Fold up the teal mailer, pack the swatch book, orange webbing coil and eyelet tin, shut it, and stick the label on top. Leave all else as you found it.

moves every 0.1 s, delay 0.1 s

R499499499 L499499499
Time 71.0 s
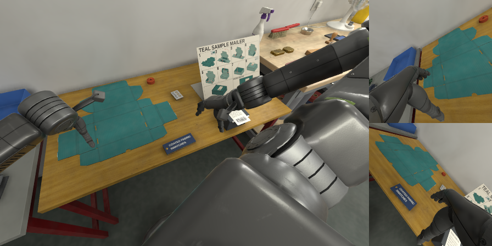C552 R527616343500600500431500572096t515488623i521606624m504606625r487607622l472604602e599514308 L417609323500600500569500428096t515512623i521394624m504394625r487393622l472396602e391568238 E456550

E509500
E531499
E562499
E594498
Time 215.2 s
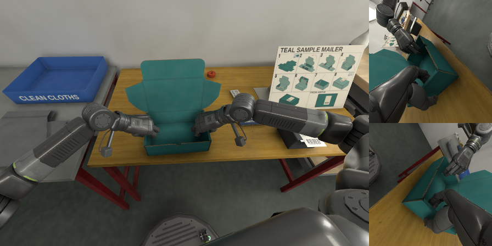C552 R524634343504594534400507493022t515529623i524567625m506565624r490541562l478540556e615576295 L465633337498594535400501491026t515474624i524433625m506433625r491460567l479461560e394595261 E483548

Rt501512497m499493498l500501498 Lr499499499
Rt501512496i499493498m499491497
Rt501513496i499493499r500500499
Rt501514496i499492499m500491497r500500499
R501498499500500502500t501516495i499492498m500490496l501500499
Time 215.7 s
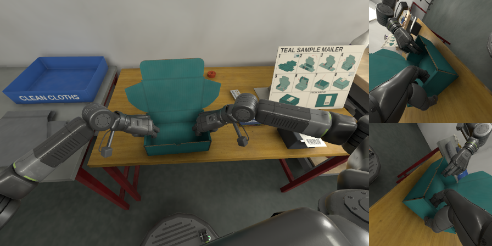C552 R525634342502594534400505492019t516531623i524566625m506564625r490541560l478541554e615576295 L465633337498594535400501491026t515474624i524433625m506433625r490459566l478461560e395595261 E483548

R502498499500499504500t501518495i499491498m500489496r500501499
R503497499500498505500t501519494i499490498m499488496r500501498l500500499
R503496499499497506500t501519493i499489497m499487495 L499500499
R502497499t501520493i498488496 Lr501501500
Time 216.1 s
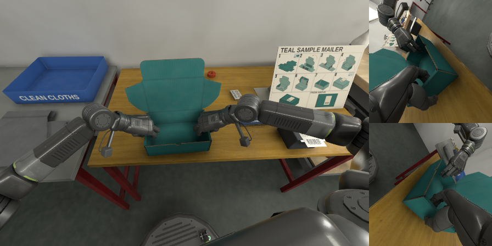C552 R526633342494594534401497489018t516532623i524566626m506564626r490542558l478541553e618574293 L465633337498594535400501491026t515474624i524433625m506433625r490459566l478461560e395595261 E483548

R501499499500501497500i498487496m499486494
R499500499501503493500t502521492m499485493
R498501499501503491500t502522491
R498501499501503491500t502523491i498487496l500501499
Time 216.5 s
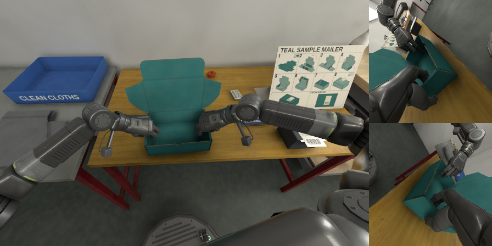C552 R526633342500594534400503491018t515532623i524565626m506564625r490542558l478541553e616575294 L465633337498594535400501491026t515474624i524433625m506433625r491460566l479461560e394595261 E483548

R498501499501504491500t503525489i498487495m500485493r500501499 L499500499
R499500500501503492500t502525490i498489496m500486494l500501499 Lr499500500
Rt503529488i499488496m499485494r499501499
Rt502529488i499490497m499486494l501500499
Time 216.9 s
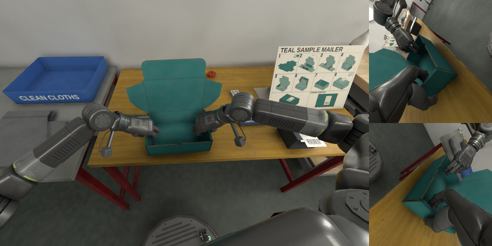C552 R526633343511593535401514495018t516530624i523563625m506563624r490543557l478542552e613576297 L465633337498594535400501491026t515474624i524433625m506433625r490460566l479461560e395595261 E483548

Rt503532486i499488497m499485494r500500499
R501500499t504534485i498487496m500484493
R502500499500500501500t504535484
R503499499500499504500i498486495m499483493
R503498499499497506500t503536483m498482492
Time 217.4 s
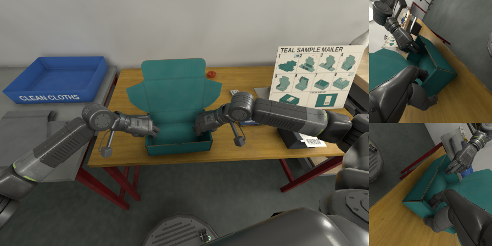C552 R526634342509593535401511495017t516531624i524563625m507563624r490543556l478542551e615576296 L465633337498594535400501491026t515474624i524433625m506433625r490460566l478461560e395595261 E483548

R503497499499497508500t503532485i498487495m499484493
R502497500499497508500t502522491i498492498m500489496
R502497500499497508500t503524489i498491497m500489495
Rt503527487i498490496m499487493
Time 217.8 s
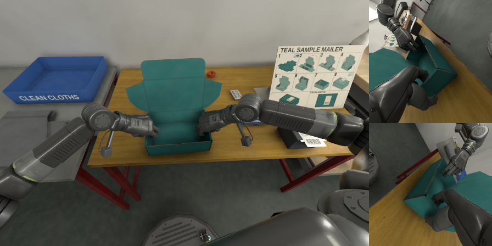C552 R527633342497594534401500490010t516535623i523561624m506560624r490544556l478542551e618574292 L465633337498594535400501491026t515474624i524433625m506433625r490460566l478461560e394595261 E483548

R500499499501501499500t503531485i498488495m500485492
R499500498501503494500m500485492 Lr501500500
R498500499501504492500t503533484i499485495m499482492
R498500499501504491500t502530486i499486496m498483493
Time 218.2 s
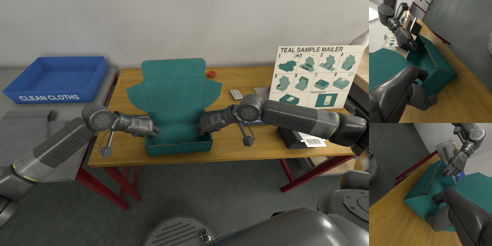C552 R527633342500594535400503491008t516536623i522560624m506559624r490543555l478542551e617574294 L465633337498594535400501491026t515474624i524433625m506433625r490460566l478461560e394595261 E483548

R497500499501503491500t501524490i499490498m500487495
R497499499501503493500t502526487i498492497m501487494 Lr500499501
R498499500t503530484i498491496m501486492
Rt503529485m500487493 Lr499499501
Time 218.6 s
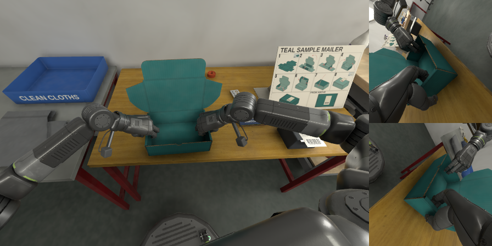C552 R527634343512593535401514496004t515537623i523556624m505556624r490543556l478542551e614576296 L465633337498594535400501491026t515474624i524433625m506433625r491460565l479461560e394595261 E483548

Rt503530484m499486493 Lr499500501
Rt501524489i499495498m498490495
R500499499499499503500t500512495i500497499m500495497
R501500499499497508500t501500500i500499500m501499500
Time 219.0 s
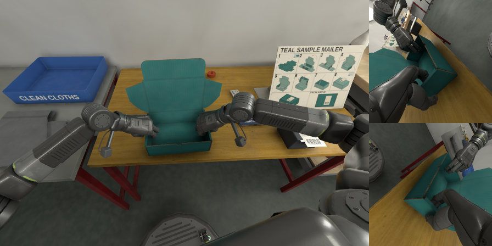C552 R527634343511593535401514496004t515537623i523557624m505556624r490543556l478542551e615576296 L465633337498594535400501491026t515474624i524433625m506433625r490460566l479461560e394595261 E483548

R502502499499496510500t501499500i500501500m501500500
R503504499499497509500t500499500m501501500 Lr500500501
R502506500500498505500t500499500i500502500m501502500
R502510500t500499500i500503500m501503500
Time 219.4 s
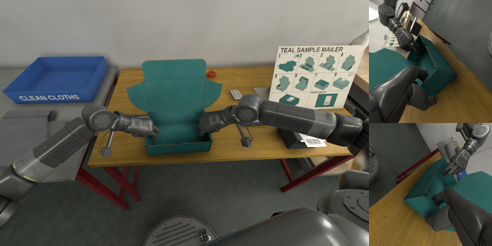C552 R527635343497594535400500490010t516533623i523558624m507558624r490544555l478542551e618575293 L465633338498594535400501491026t515474624i524433625m506433625r490459566l478461560e395595261 E483548

R503512499t500494500i500507500m500508500r500499502l500499503
Rt499493501i501506501m500507501r500496506 Lr500501501
Rt499493501i501505501m499506501r500497508l501498506
Rt500497501r500497513
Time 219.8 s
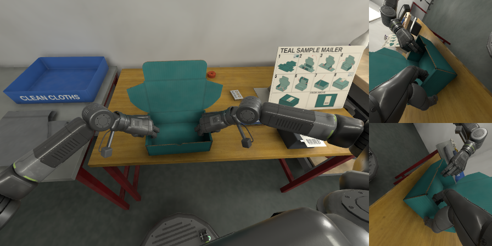C552 R527635343496593536401500490024t515526624i524565625m507566625r490541556l478540554e618575293 L465633338498594535400501491026t515474624i524433625m506433625r490460567l478461560e395595262 E483548

R503508499r500499514l500500503
R503504500t500501500i500501501r500500513l500500502
R502503500r500501512l500500502 Lr500500499
R500504501r500501510
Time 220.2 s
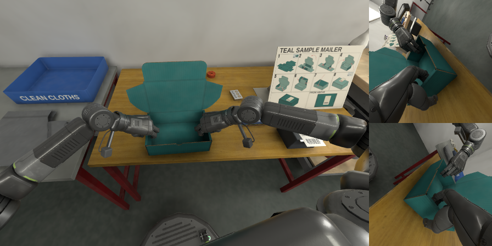C552 R528634343496593536401500490026t515526625i524567625m506567625r490539564l478540558e618574293 L465633338498594535400501491026t515474624i524433625m506433625r490460567l478461560e394595262 E483548

Rr499502509 Lr500499500
Rl501500501
hold
R499506500498500499500 E492498
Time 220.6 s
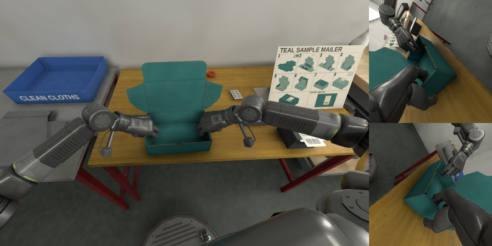C552 R527633343496593536401499490026t515526624i524567626m506567625r490539568l479539560e618574293 L465633338498594535400501491026t515474624i524433625m506433625r490460566l479461560e394595261 E483548

Rr500502506 E468493
E435487
E406481
Rr500502505 E392478
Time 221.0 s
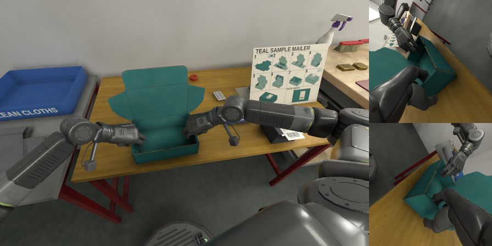C548 R494635345486593533407499463026t515526624i524567626m506567625r490539568l479539560e596575322 L436635322488594533407501463026t515474624i524433625m506433625r490460566l479461560e389597230 E466545

E398478
Rr500502504 E424484
hold
Rr500502504
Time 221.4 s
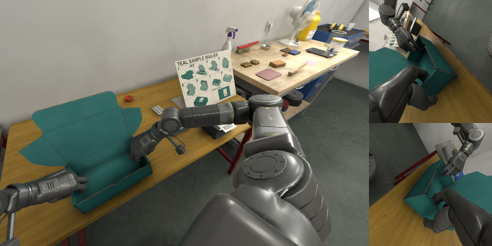C544 R459636337476593527423499436026t515526624i524567626m506567625r490540567l479539560e563577346 L410636298478594528422501437026t515474624i524433625m506433625r490460566l479461560e394598195 E449541

Rr500502504
Rr500502503
hold
Rr500501504
Rr500500504
R500500499t500495500i500505500m500505500 L499495500
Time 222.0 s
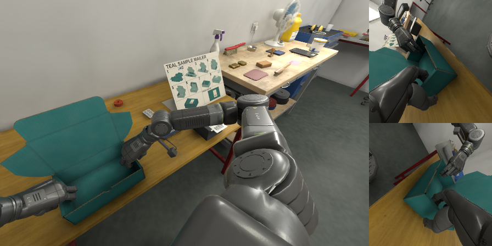C543 R457636336476593527424499435026t515526624i524567626m506568625r490541566l479539560e560577347 L409637296478594527424501435026t515474624i524433625m506433625r490460566l479461560e395599193 E448541

R500489499t500490500i500510500m500510500 L499484500
R499475500t500485500i500515500m500515500 L499472500
R499462499t500483500i500517500m500517500r500500499e501485503 L500462499
R500455498t500482500i500517500m500517500r500500498 L501456498
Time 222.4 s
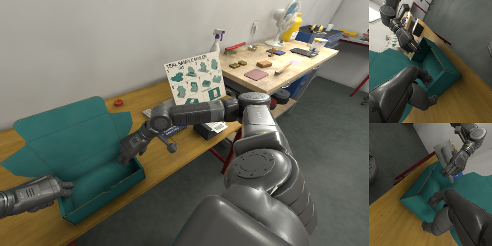C543 R457627336477594526424500435057t515511625i524583626m506583625r490541570l479539560e561573347 L409626296478594527424501435026t515474624i524433625m506433625r490460566l478461560e393594194 E448541

R501451498t500486500i500513499m500513500 L500451498
R504459502499504500500r500500498 L498459491500497499500
R511477508497510500500 L492476478499490497500
R517493513496515500500i500501500 L487493466499484495500
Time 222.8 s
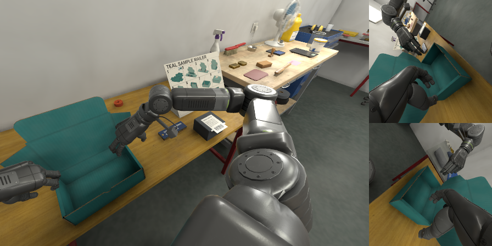C543 R459612338479594526420499440083t515497625i524596625m506596625r490541567l479539560e564568347 L407610291478594525428502430026t515474624i524433625m506433625r490460566l478461560e390588192 E448541

R520498514496518500500 L485497461499482495500
R521498514496518500500 L485497461499482495500
R520498515496517501500 L486497462499483495500
R519498516496517501500 L485498463499483495500
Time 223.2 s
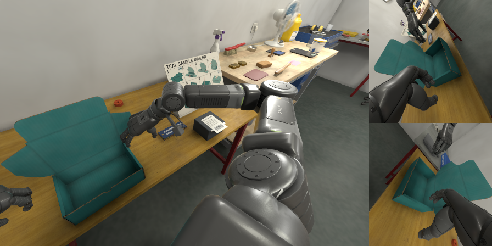C543 R469611346485596524406494466084t515497625i524596625m506596625r490541567l479539560e574562343 L400609273480596517452506412026t515474624i524433625m506433625r490460566l479461560e390587174 E448541

R518499516496517500500 L485498463498483495500
R517500517496518500500 L485497463498482495500
R516500518496518500500 L485497463499483495500
R515500519496517500500 L485498462499483495500
